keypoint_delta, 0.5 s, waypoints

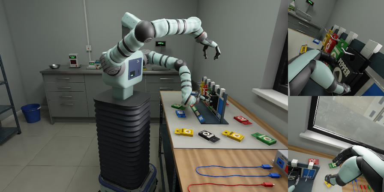R 374 107 974, 17 94 30, 90 -2 -43, 34, tips 12 16 104, 18 63 105, 3 63 105. L 454 413 1115, 97 24 -1, -1 0 -100, 59, tips 12 -3 104, 18 -73 106, 4 -74 105. Base. Camera 538, 0 33 94, 100 0 0

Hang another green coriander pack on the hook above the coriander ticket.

R500500500500500500500500500t500500500i500500500m500500500 L492500500500500493500500508t501503500i500496500m500496500 B500500500
